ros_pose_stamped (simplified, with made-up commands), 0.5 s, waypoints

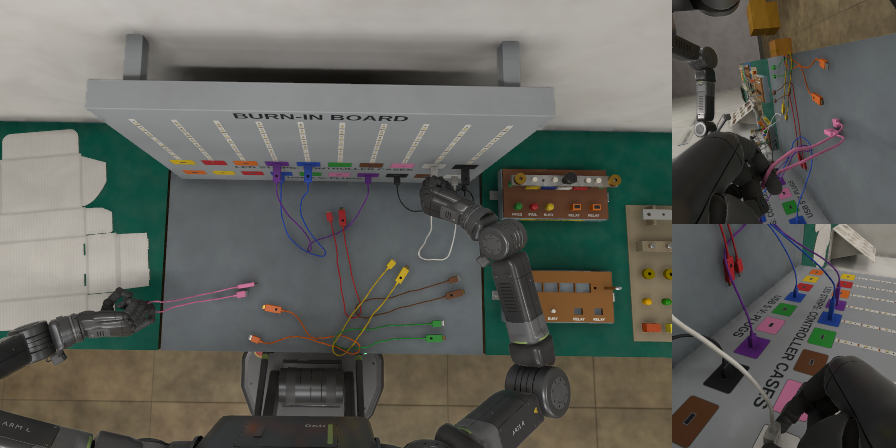R 548 -295 186, 82 1 -58, -6 99 -8, 3, tips 18 34 124, 16 60 125, 7 45 63, -10 43 56, -22 42 51. L 285 357 163, 73 -34 -59, 42 91 0, 16, tips 17 -25 107, 17 -69 108, 6 -44 74, -10 -40 66, -21 -39 59. Base. Camera 308 -67 1275, 13 -1 -99, 1 -100 1
right_pose: {position: {x: 0.5484, y: -0.2949, z: 0.1863}, orientation: {x: -0.046, y: 0.887, z: -0.020, w: 0.458}}
right_gripper: {position: 0.0033}
right_thumb: {thumb_x: 0.0179, thumb_y: 0.0342, thumb_z: 0.1238}
right_index: {index_x: 0.0156, index_y: 0.0601, index_z: 0.1252}
right_middle: {middle_x: 0.0068, middle_y: 0.0448, middle_z: 0.0629}
right_ring: {ring_x: -0.0100, ring_y: 0.0428, ring_z: 0.0560}
right_little: {little_x: -0.0219, little_y: 0.0421, little_z: 0.0510}
left_pose: {position: {x: 0.2852, y: 0.3571, z: 0.1632}, orientation: {x: 0.192, y: 0.870, z: -0.098, w: 0.443}}
left_gripper: {position: 0.0164}
left_thumb: {thumb_x: 0.0167, thumb_y: -0.0248, thumb_z: 0.1067}
left_index: {index_x: 0.0170, index_y: -0.0687, index_z: 0.1076}
left_middle: {middle_x: 0.0058, middle_y: -0.0438, middle_z: 0.0741}
left_ring: {ring_x: -0.0099, ring_y: -0.0402, ring_z: 0.0662}
left_little: {little_x: -0.0213, little_y: -0.0389, little_z: 0.0592}
base: {forward: 0.0000, left: 0.0000, turn_left: 0.000}

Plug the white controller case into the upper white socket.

right_pose: {position: {x: 0.5541, y: -0.2968, z: 0.1862}, orientation: {x: -0.045, y: 0.888, z: -0.017, w: 0.458}}
right_gripper: {position: 0.0000}
right_thumb: {thumb_x: 0.0195, thumb_y: 0.0652, thumb_z: 0.1098}
right_index: {index_x: 0.0219, index_y: 0.0286, index_z: 0.1093}
right_middle: {middle_x: 0.0068, middle_y: 0.0449, middle_z: 0.0629}
right_ring: {ring_x: -0.0102, ring_y: 0.0422, ring_z: 0.0565}
right_little: {little_x: -0.0216, little_y: 0.0421, little_z: 0.0510}
left_pose: {position: {x: 0.2849, y: 0.3570, z: 0.1633}, orientation: {x: 0.192, y: 0.870, z: -0.099, w: 0.443}}
left_gripper: {position: 0.0161}
left_thumb: {thumb_x: 0.0164, thumb_y: -0.0248, thumb_z: 0.1069}
left_index: {index_x: 0.0169, index_y: -0.0693, index_z: 0.1076}
left_middle: {middle_x: 0.0058, middle_y: -0.0439, middle_z: 0.0742}
left_ring: {ring_x: -0.0099, ring_y: -0.0402, ring_z: 0.0663}
left_little: {little_x: -0.0210, little_y: -0.0389, little_z: 0.0592}
base: {forward: 0.0001, left: 0.0000, turn_left: 0.000}
